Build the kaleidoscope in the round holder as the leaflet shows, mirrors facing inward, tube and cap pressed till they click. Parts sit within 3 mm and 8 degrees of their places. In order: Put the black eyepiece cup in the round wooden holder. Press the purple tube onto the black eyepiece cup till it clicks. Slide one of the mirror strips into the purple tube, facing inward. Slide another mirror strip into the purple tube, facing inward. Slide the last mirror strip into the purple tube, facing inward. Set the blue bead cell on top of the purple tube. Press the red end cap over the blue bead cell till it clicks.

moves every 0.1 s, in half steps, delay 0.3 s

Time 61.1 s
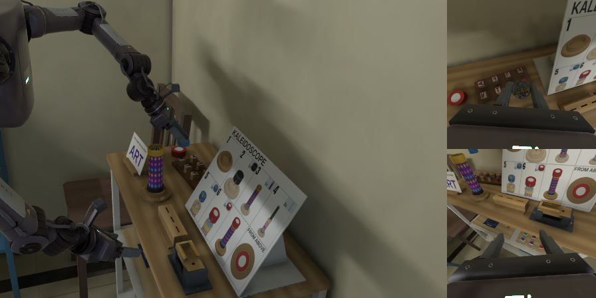C526 R453687481551557564578500437076e401582401 L478663589564576502503500400039e393583647

L446492460500508500500
L468516478500504500500e507504496
L484516490
L495504497
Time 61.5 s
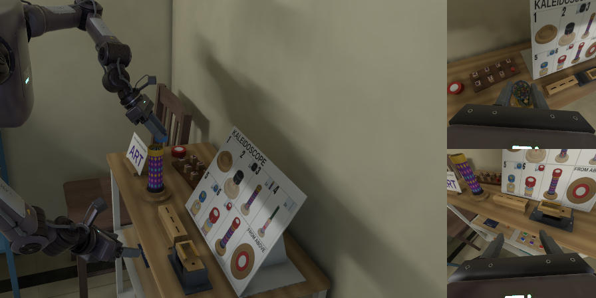C526 R453687481551557564578500437076e401582401 L462655576564576496494500400039e391581648

hold
hold
L498510501
L497520503
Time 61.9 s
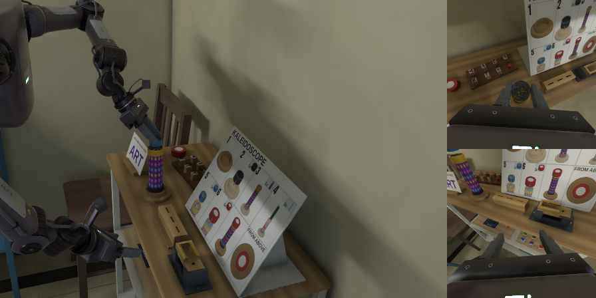C526 R453687481551557564578500437076e401582401 L460657574564577496493500400039e391581648

L497520503
L498518501
L498510501
hold
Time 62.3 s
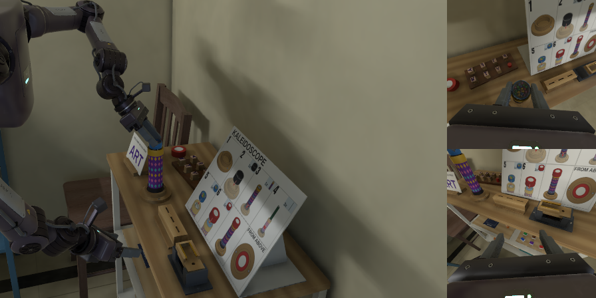C526 R453687481551557564578500437076e401582401 L460661575564577496493500400039e391583648

hold
L498500501500500500525
hold
hold
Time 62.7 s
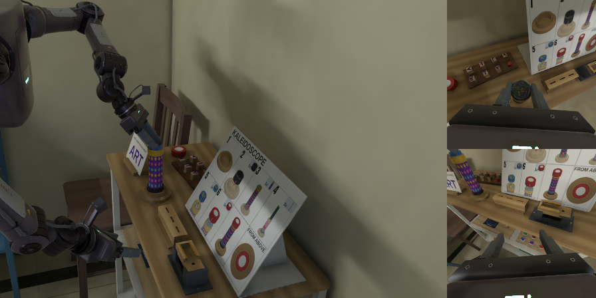C526 R453687481551557564578500437076e401582401 L460662575564576496493500400039e391583648

hold
hold
hold
hold
hold
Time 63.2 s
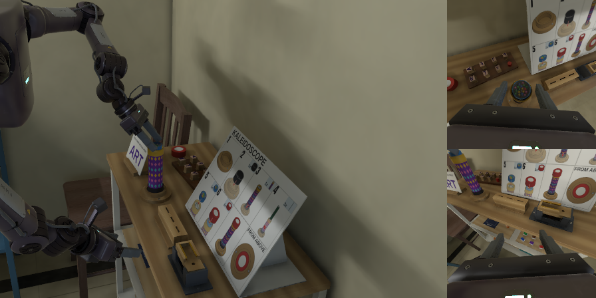C526 R453687481551558564578500437076e401582401 L460662575564577496493500400064e391583648

L497472505
L498450516500498500518
L503458548500492502500
L507480582500486502500
L509502601500482500500
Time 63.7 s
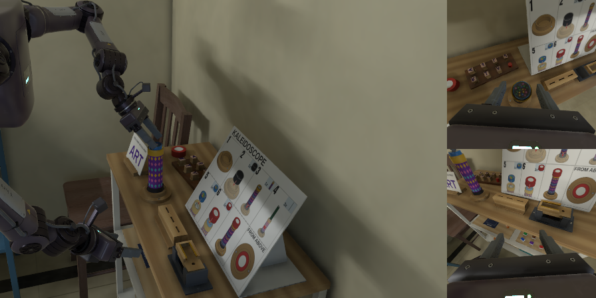C526 R453687481551557564578500437076e401582401 L460657576564576496493500400064e390581649

L510520607500482500500
L510530605500482502500e447504516
L511534603500482502500e458500513
L510538599500482500500
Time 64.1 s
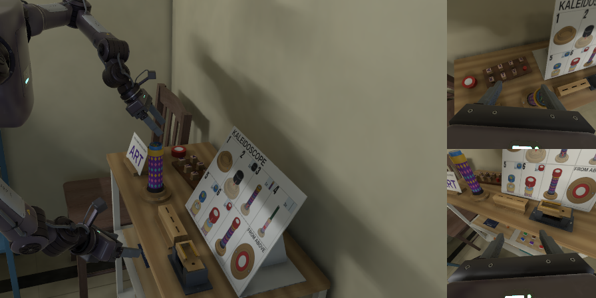C526 R453687481551557564578500437076e401582401 L462657597563577504506500400082e376580655

L508542596500482500500
L506546596500484500500
L507550594500484500500
L507554592500484502500
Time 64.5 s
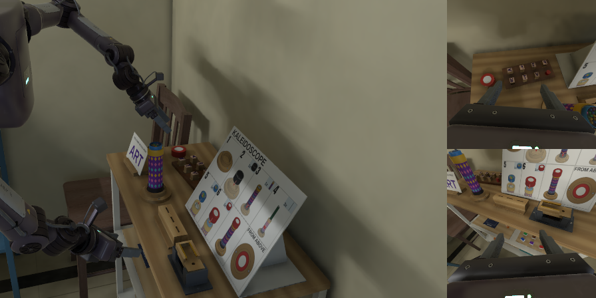C526 R453687481551558564578500437076e401582401 L465664616562578511518500402082e369581656

L508556588500484502500
L506564578500486500500e524514493
L503572564500488500500
L502566542500492500500
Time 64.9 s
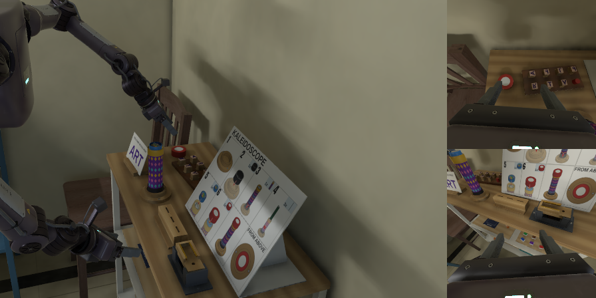C526 R453687481551558564578500437076e401582401 L467678640558579519531500405082e366584657

L500554518
L497530503
L496508499
hold
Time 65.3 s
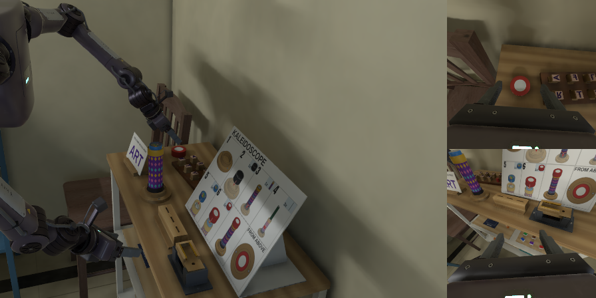C526 R453687481551558564578500437076e401582401 L468693650557579522537500407082e372588655

hold
hold
hold
L500498498
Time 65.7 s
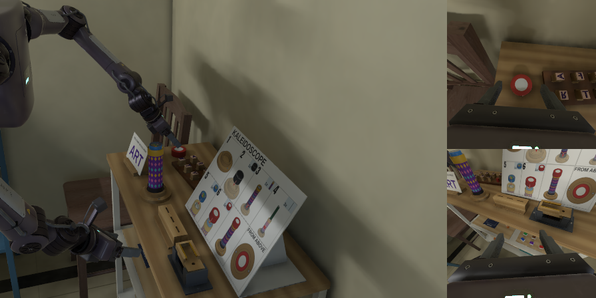C526 R453687481551558564578500437076e401582401 L468694650557579523537500407082e372589655

hold
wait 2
L508514502
L517528506
L518536504
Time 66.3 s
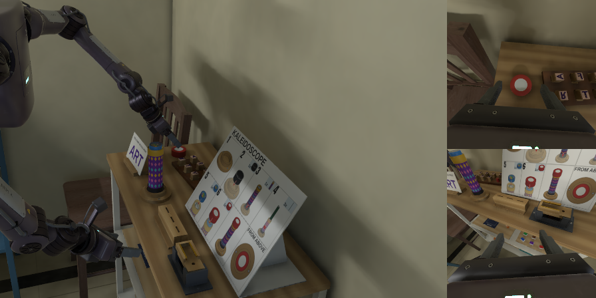C526 R453687481551558564578500437076e401582401 L468694650557579523537500407082e373589655

L514536503
L503532503
L500524502
L498514500
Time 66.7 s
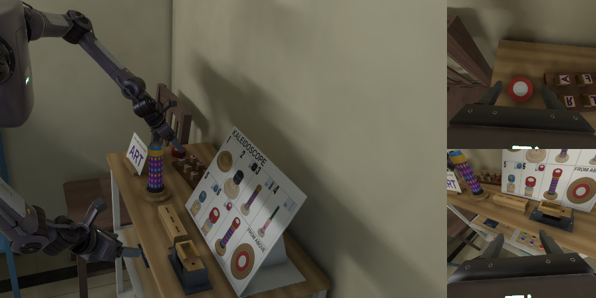C526 R453687481551558564578500437076e401582401 L472701651557579522537500407082e379593652

hold
hold
hold
L498498500500498500460
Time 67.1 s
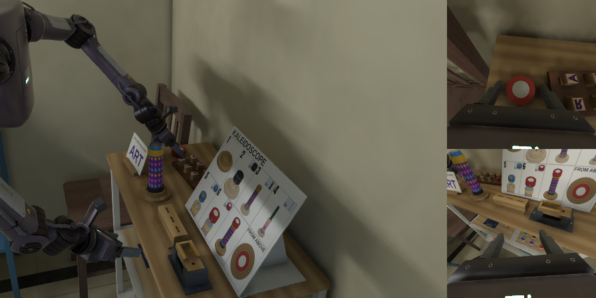C526 R453687481551558564578500437076e401582401 L472705651557579523537500407082e380595651

L498498500500498500460
L498498500500500500460
hold
L498498500500500498460
L498498500500500498460
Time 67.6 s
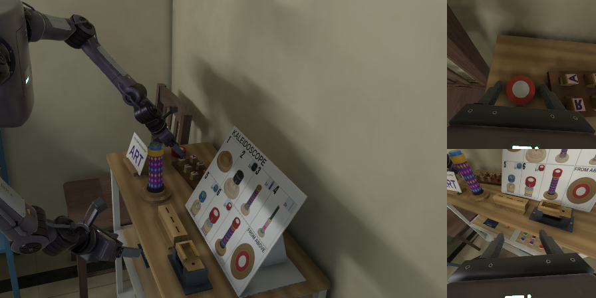C526 R453687481551558564578500437076e401582401 L472705651557579523538500407068e380596651

L498500500500500500490
L498500500500500500490
L498500500500500500490
hold
hold
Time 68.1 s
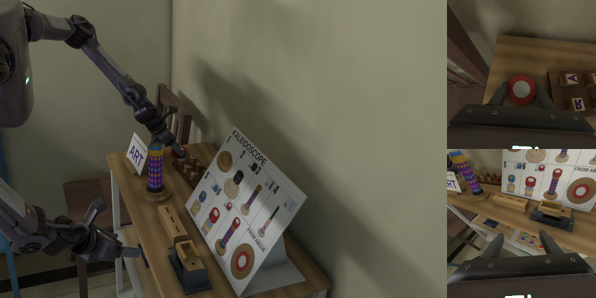C526 R453687481551558564578500437076e401582401 L472705651557579523538500407056e380596651

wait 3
L498474500
L497448495
L496430483500504500500e478464515
L493424468500506500500e476462515
L490424448500508500500e479466511
L488432429500512500500e482476508
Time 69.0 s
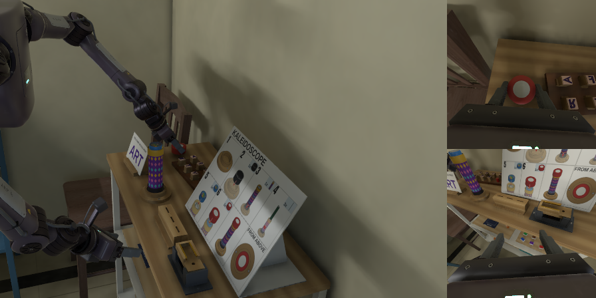C526 R453687481551558564578500437076e401582401 L472698650557579523537500407056e376591653

L488438421500514500500
L486440419500514500500
L487442417500514500500
L485446414500516500500
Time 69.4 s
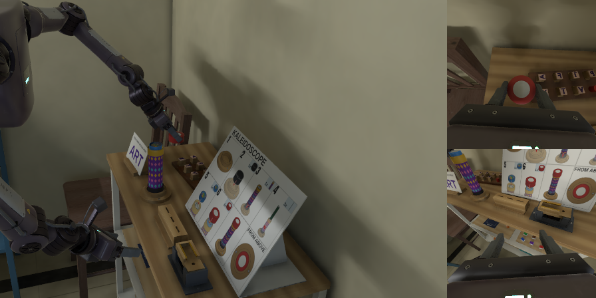C526 R453687481551557564578500437076e401582401 L470682637559579518530500405056e371585656

L486448412500516500500
L484450412500516500500
L484454410500516500500e533484489
L484456410500516500500
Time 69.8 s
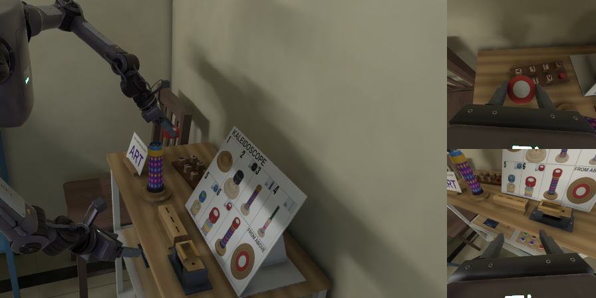C526 R453687481551558564578500437076e401582401 L467669618561579511519500402056e371582656

L483460408500516500500
L483462406500516500500
L483466406500516500500
L482472410500516502500
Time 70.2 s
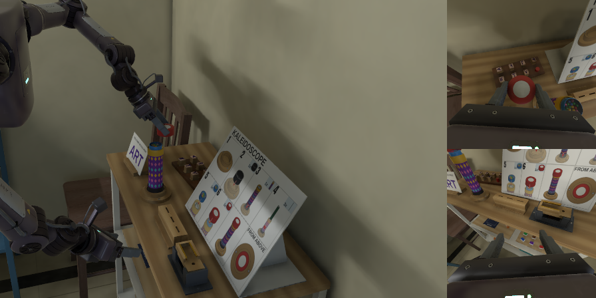C526 R453687481551558564578500437076e401582401 L464659598562579504506500400056e379579654

L487496433500512500500
L492518463500506500500
L495516486
L494506499
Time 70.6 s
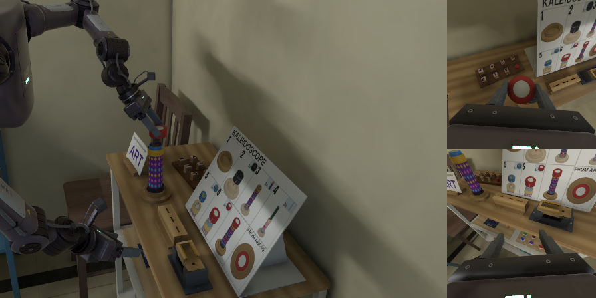C526 R453687481551557564578500437076e401582401 L461653578562579497494500400056e391579648

L496500501
hold
L500500500e502494499
L500510502e502500500
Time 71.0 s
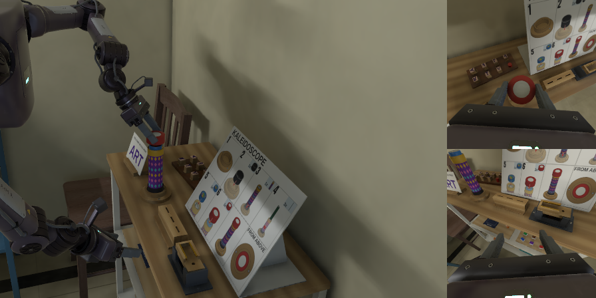C526 R453687481551558564578500437076e401582401 L460656574561579496493500400056e393580647

L497522503e500510502
L497526503e498514500
L498524501
L498522500
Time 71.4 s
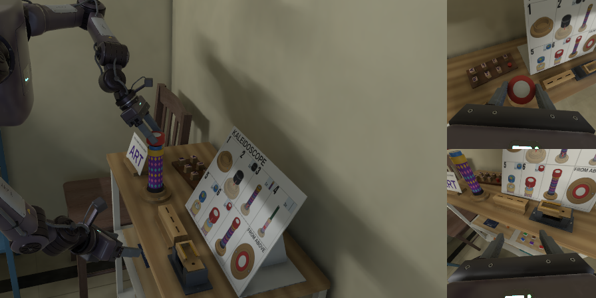C526 R453687481551558564578500437076e401582401 L460658574561579496493501400056e393581647

L498518500
L498514501
L495514503
L498520501
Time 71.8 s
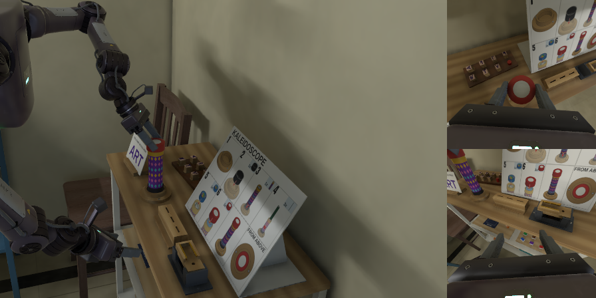C526 R453687481551558564578500437076e401582401 L460663574561579496493501400056e393583647

L498524501
hold
hold
L497512503
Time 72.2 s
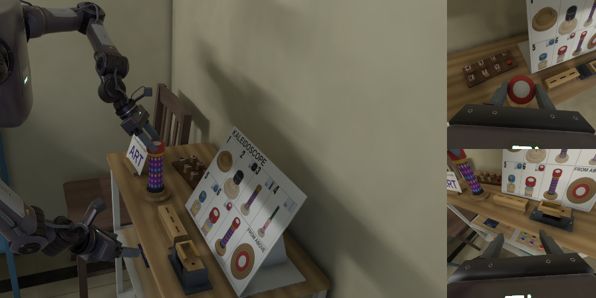C526 R453687481551557564578500437076e401582401 L460664574563578496493501400056e393584647

L497502503499502504526
L498500501
hold
hold
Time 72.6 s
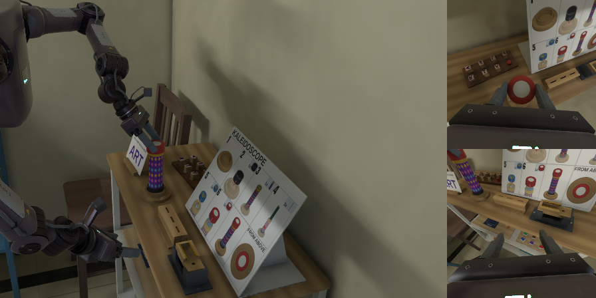C526 R453687481551557564578500437076e401582401 L460664574562578496493500400056e392583647

hold
hold
hold
hold
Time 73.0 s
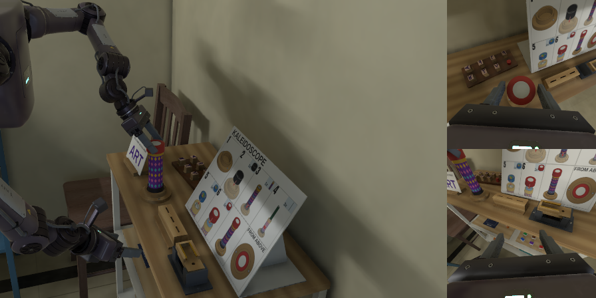C526 R453687481551557564578500437076e401582401 L460664574561579495492500400082e392583647

Le498506500
Le489526502
Le481542504
Le479544503
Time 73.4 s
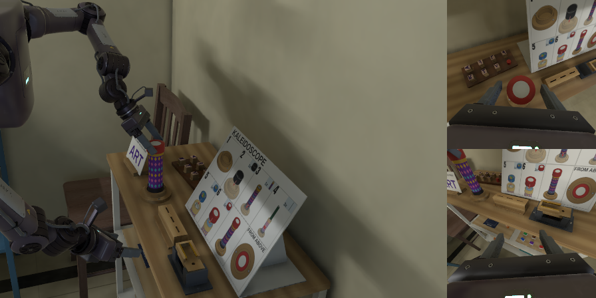C526 R453687481551557564578500437076e401582401 L460664574561579495492500400082e392584647

Le479542501
Le482540500
Le482540498
Le481542495
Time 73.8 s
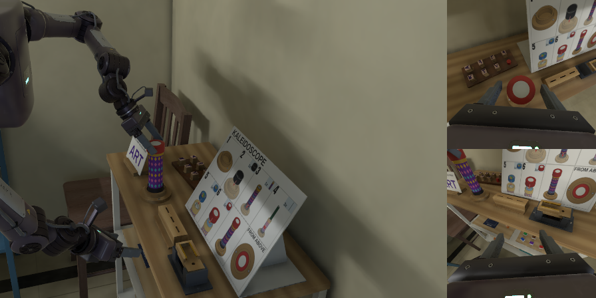C526 R453687481551557564578500437076e401582401 L460664574561579495492500400082e388593648

L496492501e484532496
L493472504e495508497
L483452512
L465444527
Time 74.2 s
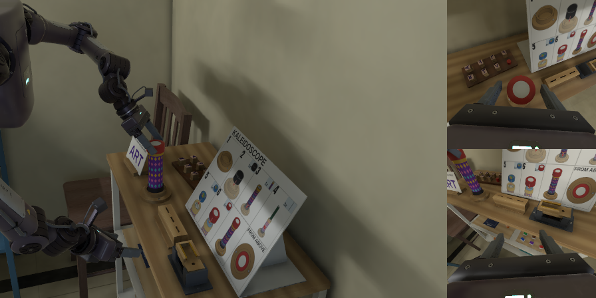C526 R453687481551558564578500437076e401582401 L460664574561579495492500400082e384600648

L448442537
L438444543
L443452540
L458466529
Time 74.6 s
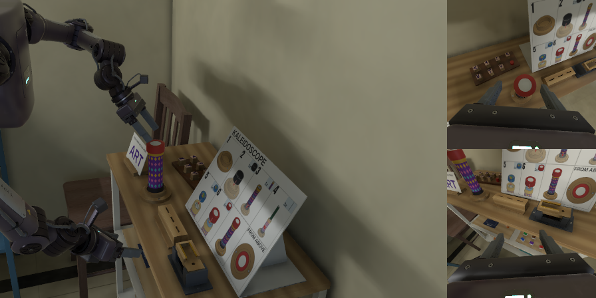C526 R453687481551557564578500437076e401582401 L453652580561579495492500400082e378596652

L473476520e464510504
L485484513e476530498
hold
L497498503
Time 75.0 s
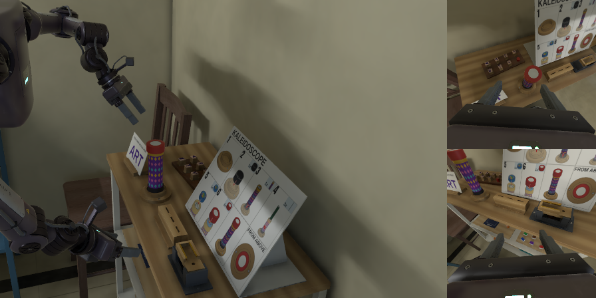C526 R453687481551557564578500437076e401582401 L444643586562579495492500400082e366591656

hold
hold
hold
hold
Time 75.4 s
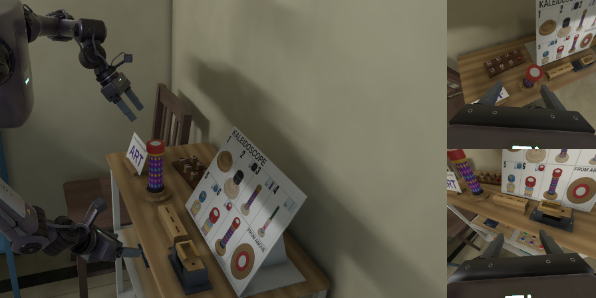C526 R453687481551558564578500437076e401582401 L443643587561579495492500400082e365593655

hold
hold
hold
hold
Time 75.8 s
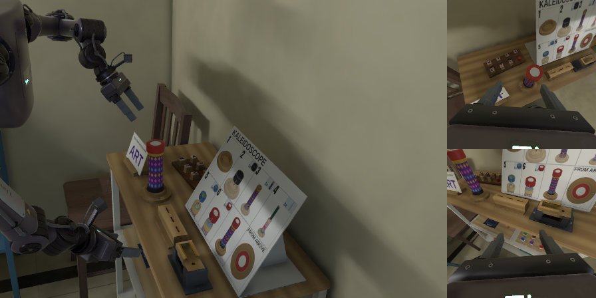C526 R453687481551558564578500437076e401582401 L443643587561579495492500400082e364593655

hold
hold
hold
hold
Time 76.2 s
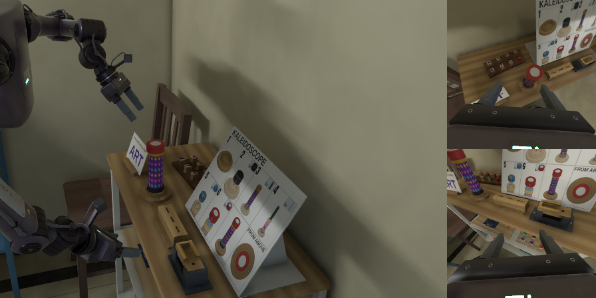C526 R453687481551558564578500437076e401582401 L443643587561579495492500400082e365593655

done
